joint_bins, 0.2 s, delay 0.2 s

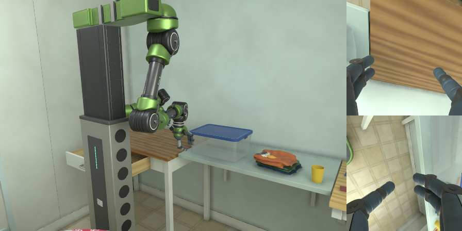R joints -14 -35 131 2 -102 19, 299 -191 941, 54 -5 -84, 83 -8 55, 31, tips 0 -25 145, 12 23 147, -12 24 147. L joints -20 -4 112 -47 -109 -62, 480 188 992, 40 10 -91, -27 96 -2, 99, tips 0 59 146, 12 -58 147, -12 -58 147. Torso joints 759. Base. Camera -800 -1041 1400, 74 64 -20, 65 -76 -2

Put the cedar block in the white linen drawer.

135 128 127 128 128 121 62 128 128 128 128 128 128 128 128 128 125 130 126 127 126 129 202 128 128 128 128 128 128 128 128 128 128 133 117 127
